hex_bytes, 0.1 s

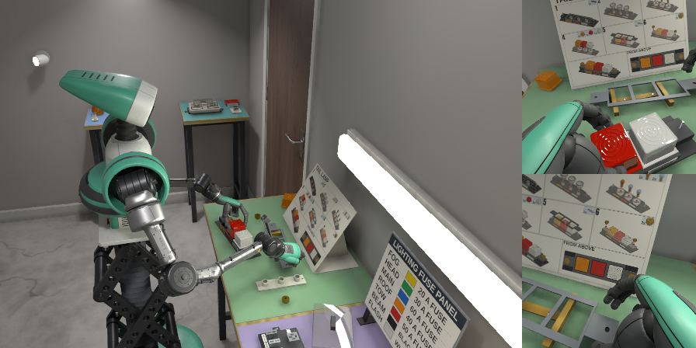R 114 1073 1373, -9 87 49, 98 0 19, 53, tips 15 13 124, 24 81 125, 7 81 126, -10 40 66, -21 39 60. L -82 1059 1566, 19 89 -41, -90 0 -43, 50, tips 15 -14 124, 23 -80 125, 6 -80 125, -10 -42 56, -22 -42 51. Base. Camera 1124, 1 46 89, 100 -2 0

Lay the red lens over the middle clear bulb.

80080080080080080071E8008008008008008008008008008008008008008008007E97FF82D800800800A0E800800800800800800800800800800800800800800800800800800
